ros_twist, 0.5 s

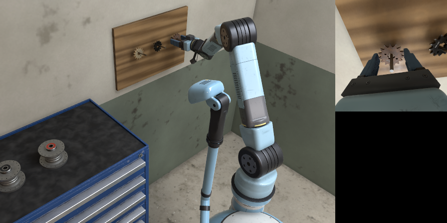R 893 355 193, 70 70 -13, -70 71 0, 68. Camera -846 374 1011, 80 1 -60, 4 -100 4

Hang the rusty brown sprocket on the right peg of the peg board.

twist: {linear: {x: 0.007, y: 0.009, z: -0.006}, angular: {x: 0.00, y: 0.00, z: 0.00}}
gripper: {position: 0.094}
